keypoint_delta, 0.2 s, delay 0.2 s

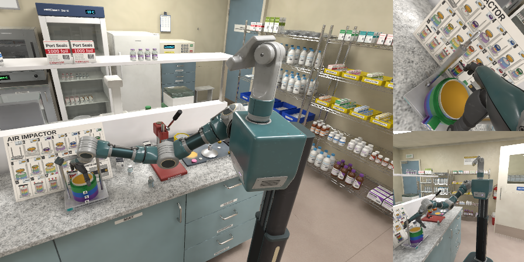R -484 668 818, 1 100 -1, -73 1 68, 96, tips 15 -32 111, 21 125 111, 4 125 112, -13 126 109, -28 116 93. Base. Camera 789, 2 45 89, 100 -5 0

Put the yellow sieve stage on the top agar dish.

R501491498t500499499i500500500m500501500r500500500l499505495 B500500500
